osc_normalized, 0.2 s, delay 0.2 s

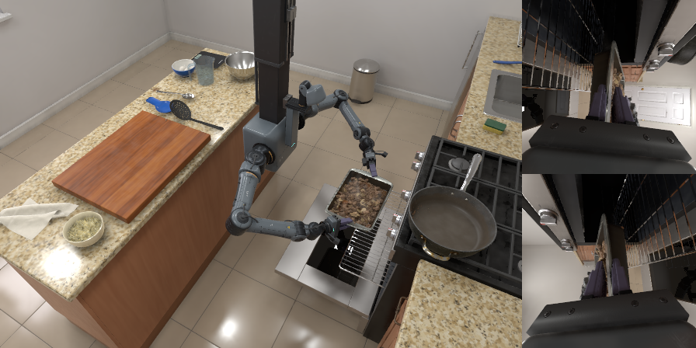R 532 -184 696, 56 80 -22, 7 -31 -95, 16. L 533 184 696, 55 -80 -23, -8 -33 94, 16. Base. Camera 747 -1295 2130, -38 59 -72, 85 53 -2

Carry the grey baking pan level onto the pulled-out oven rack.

[0.000, 0.000, -0.013, 0.000, 0.000, 0.000, 0.99, -0.001, 0.002, -0.006, 0.000, 0.000, 0.000, 1.00, 0.000, 0.000, 0.000]
